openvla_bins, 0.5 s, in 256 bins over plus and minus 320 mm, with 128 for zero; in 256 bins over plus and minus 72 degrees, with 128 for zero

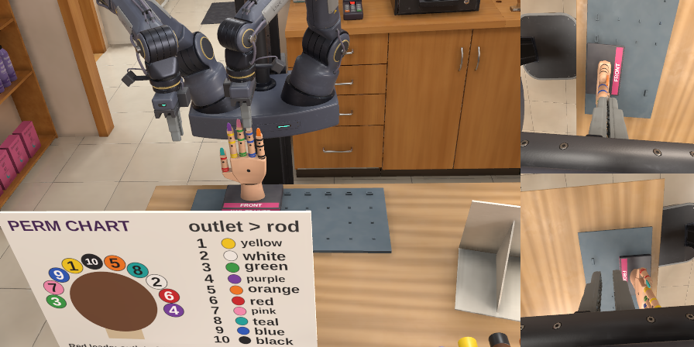R -196 -95 1276, 10 81 58, 10 -59 80, 14. L -32 -128 1336, 9 81 58, -11 58 -81, 1. Camera 1737, -9 -81 -58

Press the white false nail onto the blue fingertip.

128 128 128 128 128 128 33 128 125 125 128 128 128 0
